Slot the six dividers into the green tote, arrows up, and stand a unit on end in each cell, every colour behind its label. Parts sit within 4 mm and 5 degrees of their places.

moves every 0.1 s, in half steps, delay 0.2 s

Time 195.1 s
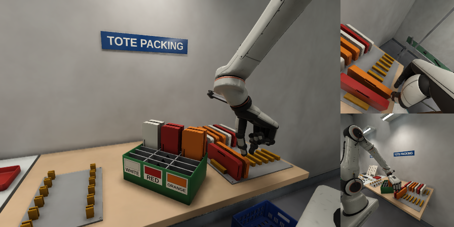C514 R575570393501600500594499535003t521548677i522584678m509562605r486557594l470556584e579431315

hold
R502514500502502502500t500496500i499505500
R502530500502504502500
R502532498
R500526498500502500500
R502524498
R500522500
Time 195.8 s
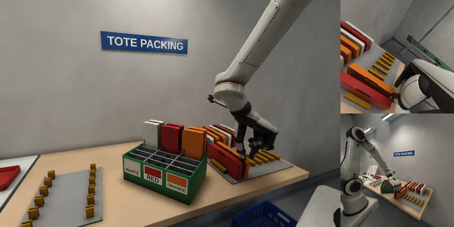C514 R575575393500600501594499533009t521545677i522588678m509562606r486557594l470556584e578433318

R500518500
R500516498
R502510498
hold
Rt501500500
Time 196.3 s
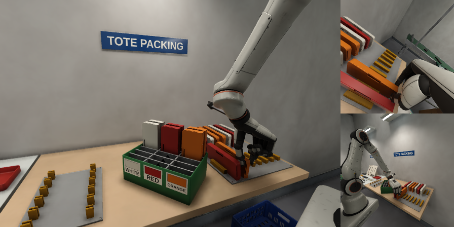C514 R575581393501600501595499532009t521544677i522588678m509562606r486557594l470556584e575434323

Rt500504500i500498500
Rt500506500i500496500
Ri501496500m499500500
Rt500501500i500499500
Rt501504498i501496498m500500498r500500498l501500498
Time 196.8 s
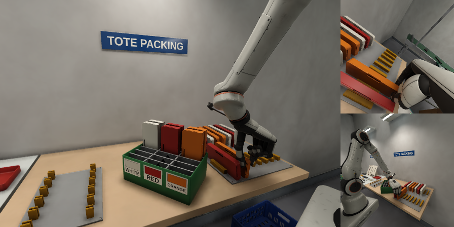C514 R575581392501600501595499532006t521547677i522587678m509562605r486557594l470556584e575434323

Rt501506498i501495498m501500495r500500496l501500496
Rt501507498i501494498r500500496
Ri500494499m500500495r500500496l501501496
R500494500502500500500m500500496r500500496l501501496
R500470498506500501500m500500496r500501496
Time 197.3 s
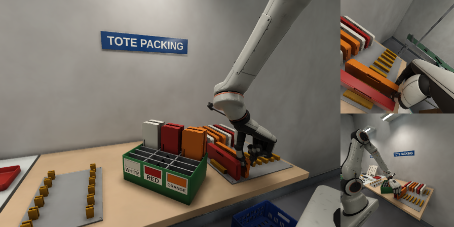C514 R575581392501600501595499532005t521548676i523586678m509562601r486557590l470556581e575434323

R500444498508500501500m500500496r500501496l500501497
R499422504512500504500m500500496
R495410517513500506500m500500496r499501498l500501498
R488412536515500507500
R481426554515500505500r499502498
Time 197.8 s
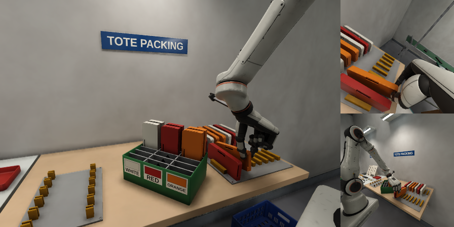C514 R574571393499600507595499532005t521548676i522586678m509563595r486558584l470558576e580431313

R474442571515500505500
R471456578513500504500
R474468573512500504500
R480472561510500504500
R487458540508500501500
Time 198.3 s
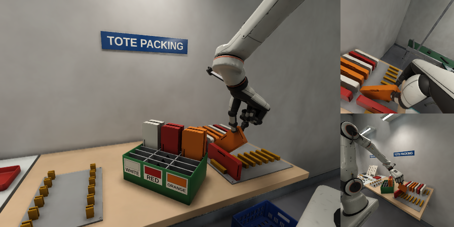C514 R568552410494598520595499532005t521548676i522586678m509563592r486559582l469558575e583430308

R493442519
R497436508
R499448504
R500470502
hold
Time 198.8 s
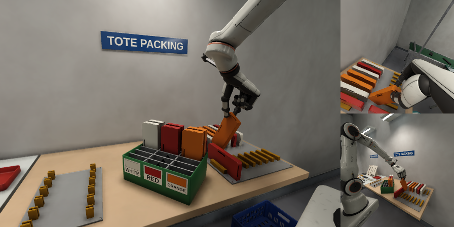C514 R565539420493597525595499532005t521548676i522586678m509563592r486559582l469558575e583430309

hold
hold
hold
hold
R498472498500498500500t501512497i502488497m500500501r500500501
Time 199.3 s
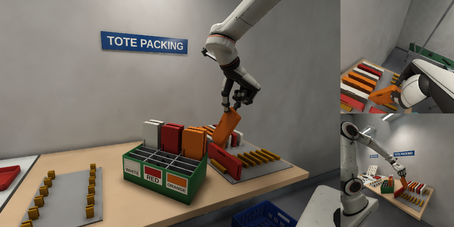C514 R564536420493597525595499532005t521548676i522586678m509563592r486559582l469558575e584430308

R494444497t502521494i503480493
R488422490498496498500t503526491i505475490m500501499r500501499l500500499
R476414484495490495500m500501497r500502498
R464410476491486492500t503526491i504475490r500501497l500501498
R452416470489484490500m500500498r500501498
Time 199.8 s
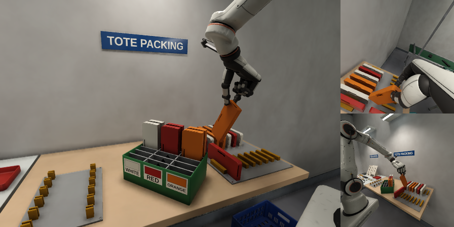C514 R563526419493597524594498534003t521549676i523585678m510563593r486559582l469558574e586429304

R443424464488480488500
R436434461486476487500
R432442458484474487500
R427448453484474487500
R425454451484472487500
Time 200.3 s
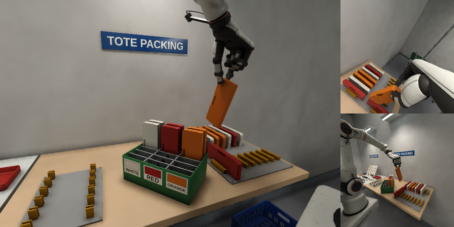C514 R549504410499599514586494550004t521549676i522584678m510564590r486561580l469559572e587429300

R423458453482472485500
R421464452482472485500
R421472450482472487500
R425482451484472487500
R429494454484474487500
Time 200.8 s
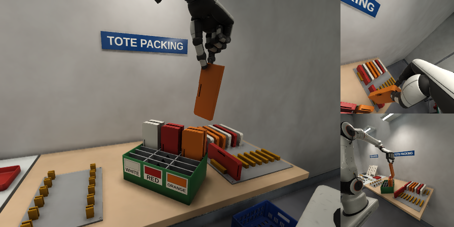C514 R529491396512599501570491571004t521549676i522584678m510564590r486561580l469559572e582429303

R442512462486478489500
R458528473489484492500
R478538486494490497500
R493538495
R502524498
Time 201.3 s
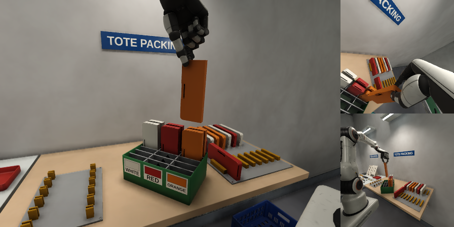C514 R512492385524597492552494585004t521549676i522584678m510564590r486561580l469559572e573431306

hold
hold
hold
R502498500498500500500
hold
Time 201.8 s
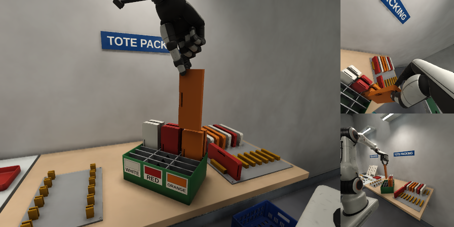C514 R511497384524597492550495586004t521549676i522584678m510564590r486561580l469559572e572431306

hold
hold
hold
R504498499
hold
hold
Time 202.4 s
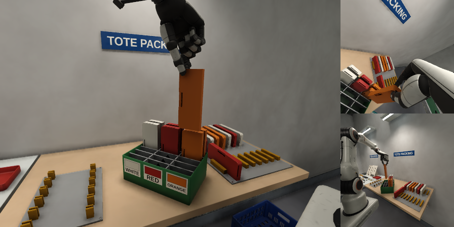C514 R511497384524597491550496586004t521549676i522584678m510564590r486561580l469559572e572431307

hold
R501514496502500500500
R499530492502502500500
R500538490502502498500
R499542494502502498500
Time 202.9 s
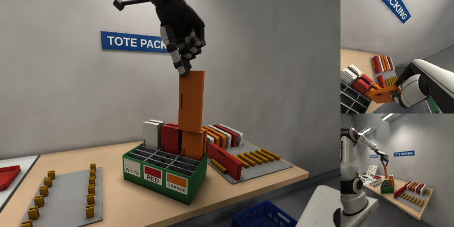C514 R511500383524597491550495586004t521549676i522584678m510564590r486561580l469559572e572431306

R501556496
R502570498
R502572498
R502564500
R502546500
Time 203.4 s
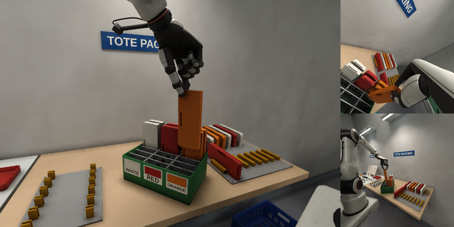C514 R511516382526596492551493585004t521549676i522584678m510564590r486561580l469559572e570432307

R504532499
R504524499
R502520500
R502512500
hold
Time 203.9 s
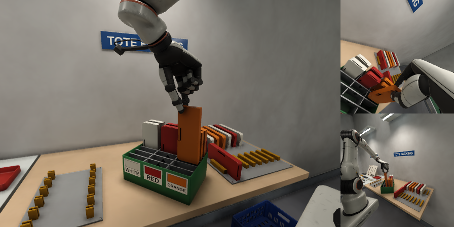C514 R511527382525596492551493586004t521549676i522584678m510564590r486561580l469559572e567433309

R502498498
hold
hold
R502498500
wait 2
R502518500
R502540500
R502552500
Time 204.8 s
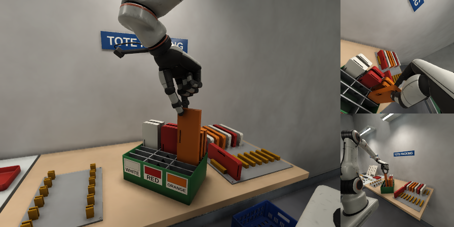C514 R511528382525596492551493585004t521549676i522584678m510564590r486561580l469559572e567433309

R502554500t504527491
R500548500
R502540498
R502534498
R502528500
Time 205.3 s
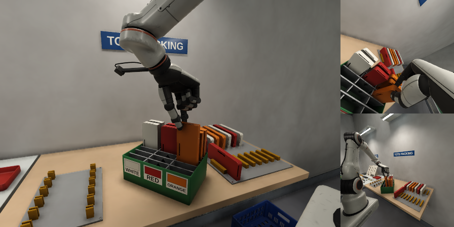C514 R510542383526596492552493585004t522549677i522585678m510564590r486561580l469559572e562435312

R502520500
R504512499
R502508498
R502506500
hold
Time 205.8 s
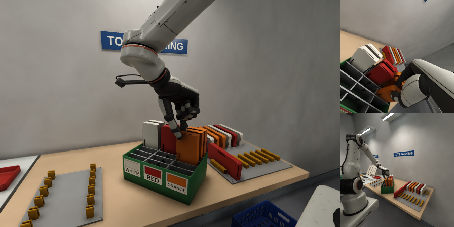C514 R511549382525596492552493585004t522549677i522585678m510564590r486561580l469559572e559436313

hold
hold
R502500498t502513496i502487496
R501500496t501500500i500499500
Rt500499500i500501500
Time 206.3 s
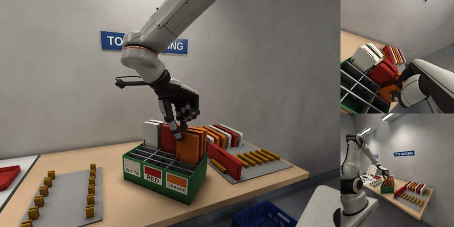C514 R510550383525596492551493585003t522549677i522585678m510564590r486561580l469559572e559436313

R501498496t500499500i500501500
R503494496t500499500i500502500
R502490498t500498500i500502500
R504488503t500497499i499503499
R504486503t500497500i499501500m500500502r500499501l500499501
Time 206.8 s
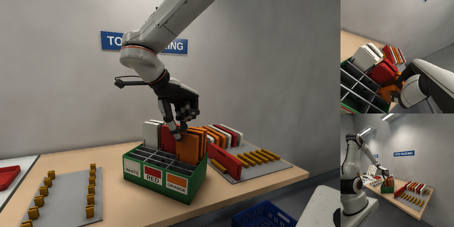C514 R510550382525596492552493585008t522546677i522587678m510564590r486561580l469559572e559436313

R504488503t500498500m500500503r500499502l501497504
R504486503m499498510r500497509l501497505
R506472501m499500507l501498507
R510454502500502502500t500503500i501496500m499499511r500498510l501499509
R524452502502508502500t500503499i501496499l501500506
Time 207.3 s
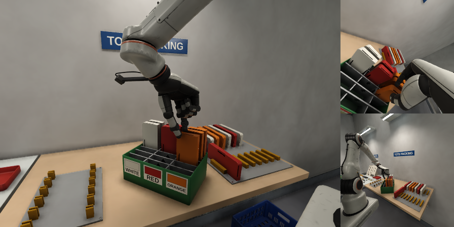C514 R510547383525596492551493585011t521543677i521590678m509562594r486559584l469556576e560435313

R544458505503514505500t501511497i502488497m500500502r500500501l501501501
R568474507505522507500t500503500i500498500m500501502r500500501l500500501
R588488509507530509500t500505499i500494499m500501500r500500499l500500499
R598500510509532510500t501512496i502487495m500500496r500501496l500500497
R602510511509532508500t499497501i499502501m500500501r500500501l500500501
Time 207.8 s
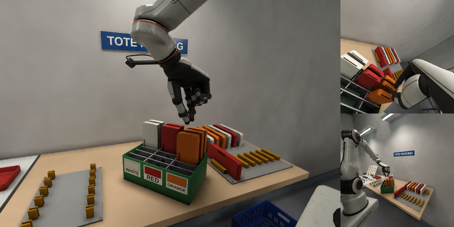C514 R519536384520598492560494579000t522551675i523581677m509562603r486557593l470556584e570432309

R600518509509532508500t500501500i500500501m500499500r499500500l501500500
R598526508509534510500t499493503i498509503m500500503r500500503l501500502
R596536510507532507500
R590548509507530505500m500500502l500500501
R576564507507526505500
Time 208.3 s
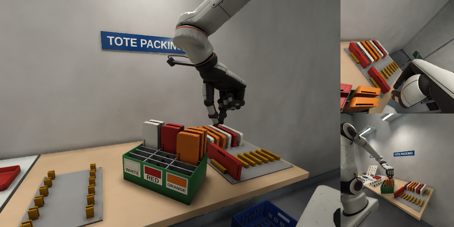C514 R542539386509599495580496559000t522553675i523579677m509562604r486557592l470556583e582429303

R566576505505522505500i500501500
R546584504504516503500
R530588503504510501500
R514574500
R506550499
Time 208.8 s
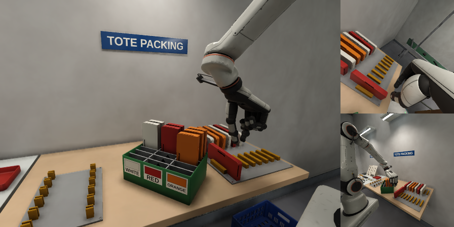C514 R563556389501600499593500537003t521548677i522584678m509562606r486557594l470556584e582430307

R500524500502500500500
R500508498
hold
hold
hold
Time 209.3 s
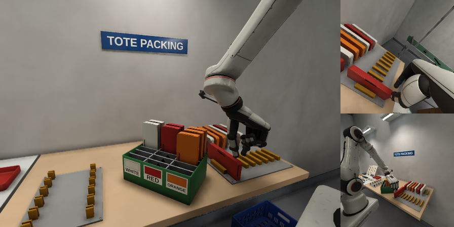C514 R566570389501600500594499534003t521548677i522584678m509562606r486557594l470556584e577432314

hold
R500500500
hold
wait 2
R500514500t500496500i499505500
R502528502500502498500
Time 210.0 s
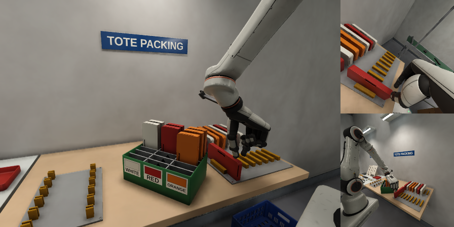C514 R566570389501600500594499535003t521548677i522584678m509562606r486557594l470556584e577432314

R502532502
R500528500500502500500
R500522498
R502520500
R502518500
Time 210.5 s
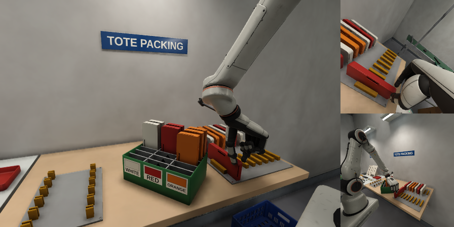C514 R566577389502600500594498533009t521544677i522588678m509562606r486557594l470556584e573434320

R502516498
R500508498
hold
hold
Rt500505499i500498500
